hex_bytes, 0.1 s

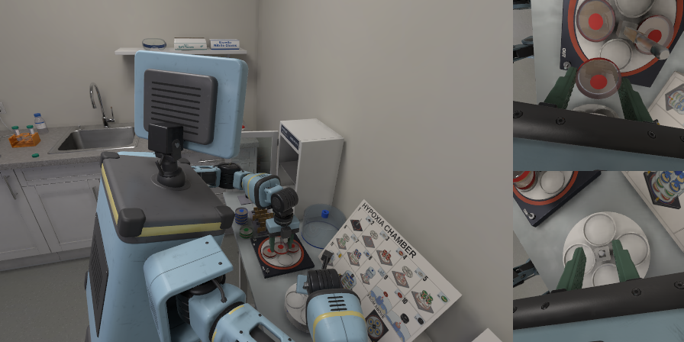R 189 735 577, 7 81 58, 99 2 -15, 37. L 106 742 765, 1 100 -1, 96 0 28, 58. Base. Camera 850, 1 49 87, 100 -2 0

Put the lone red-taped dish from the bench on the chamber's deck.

800800800800800800A8C8218538B180080080084C800800800
